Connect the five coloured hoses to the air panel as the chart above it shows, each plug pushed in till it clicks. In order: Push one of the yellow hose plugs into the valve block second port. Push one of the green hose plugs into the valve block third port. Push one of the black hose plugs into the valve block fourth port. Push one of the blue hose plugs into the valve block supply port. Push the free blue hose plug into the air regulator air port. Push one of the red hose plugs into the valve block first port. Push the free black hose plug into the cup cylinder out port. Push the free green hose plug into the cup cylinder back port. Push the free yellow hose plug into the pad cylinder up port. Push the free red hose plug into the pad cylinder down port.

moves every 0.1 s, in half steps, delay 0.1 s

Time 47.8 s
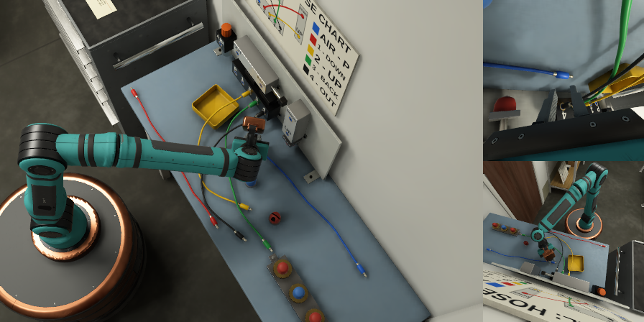C567 R516889433508569572401500511026

R508490479504448500500
R508492478504450502500
R507494476504450502500
R507494477504450502500
R508494477504450501500
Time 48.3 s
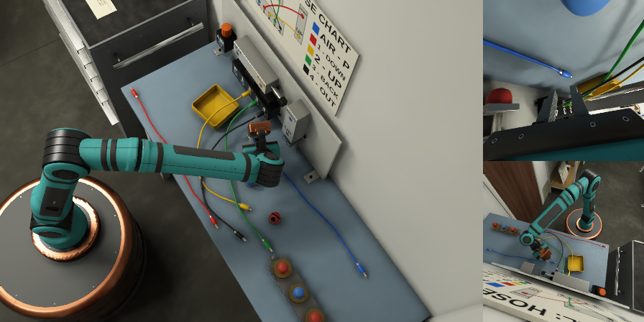C567 R518888429484567572402500478026

R508494477502450500500
R507496479502456501500
R505496483501462503500
R504496486502472501500
R501496489502480501500
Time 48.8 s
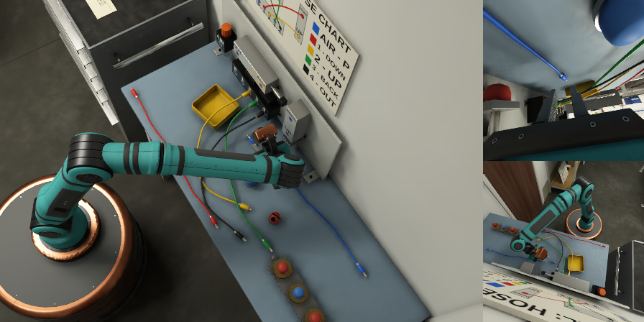C567 R520887425463566566413500451026

hold
hold
hold
hold
R490498515500502500500
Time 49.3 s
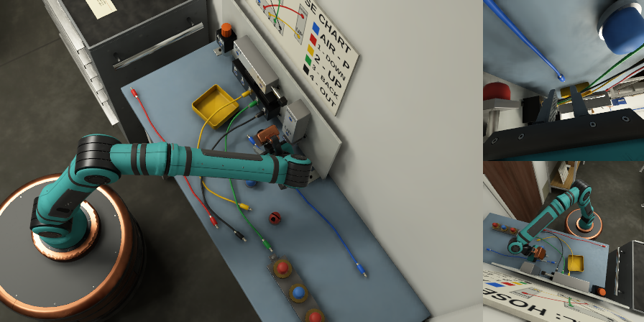C567 R520887424459566563416500445026

R483500530500504500500
R474514547500506500500
R470530554500506500500
R471546550
R476554539
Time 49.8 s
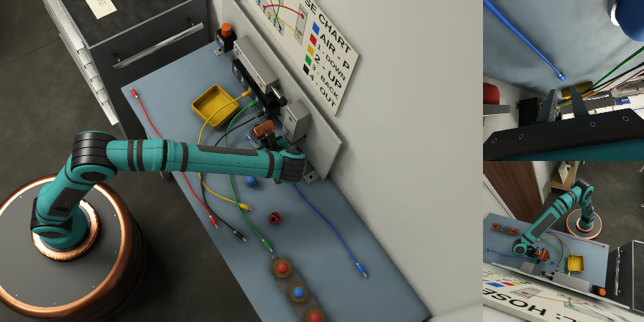C567 R516891431461565565415500448026

R483548525
R490536513
R494522506
hold
R497502501
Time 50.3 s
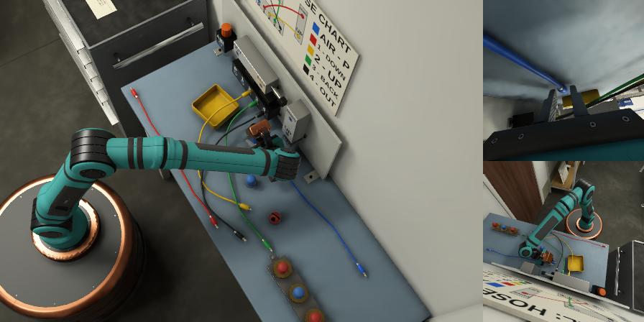C567 R515898435461565565415500448026

hold
R497496501500500500474
hold
hold
hold
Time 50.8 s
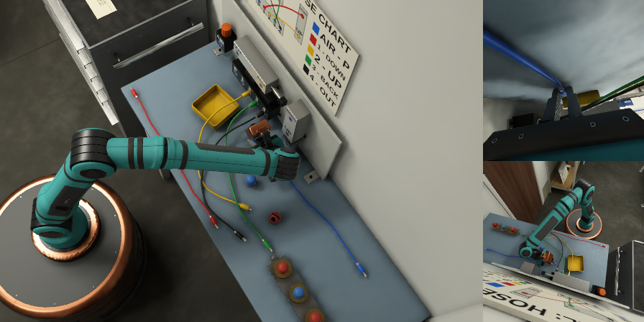C567 R515899435461565565415500448013

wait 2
R498476499
R498452499
R496414502
R489384510500502500500
R475372534500506500500
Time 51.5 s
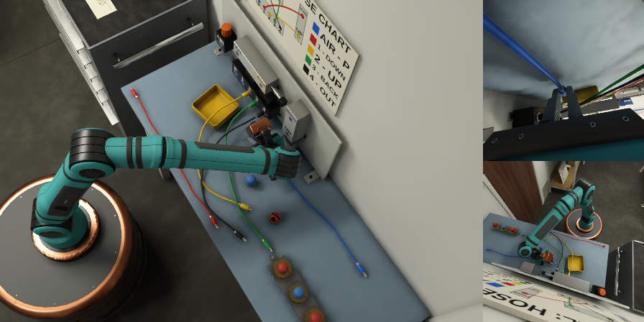C567 R515892435461565565415500448013

R459372560500510500500
R446384587500516500500
R438398603500522500500
R435424617501530498500
R431450629501536498500
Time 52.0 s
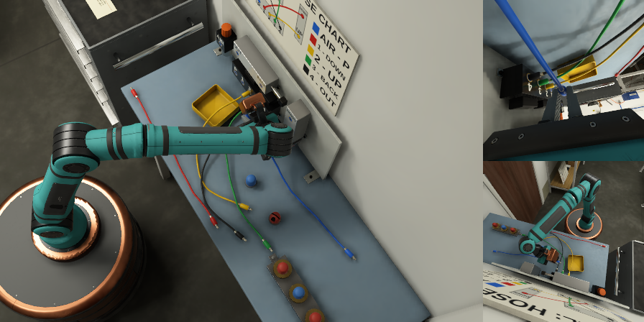C567 R507870448466566567410499456013

R431478638501542498500
R431498640503548499500
R434516638503552499500
R436526634502554499500
R441534622500556500500
